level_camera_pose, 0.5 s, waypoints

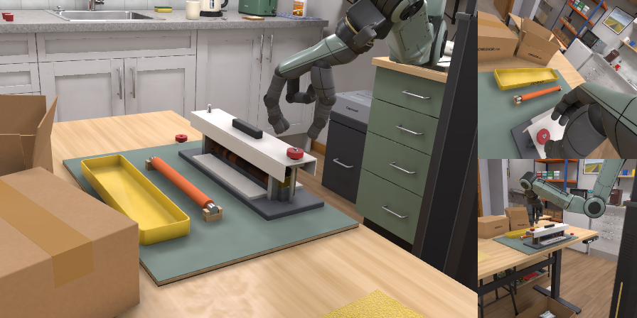R 115 255 836, -1 100 1, -88 -1 48, 38, tips 19 27 148, 31 85 150, 8 85 149, -13 48 80. Base. Camera 421, 2 36 93, 100 -5 0
R529564459499600501412499548038t500500500i500500500m500500500r500500500 B500500500

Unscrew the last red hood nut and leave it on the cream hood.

R529565458500600500412500548038
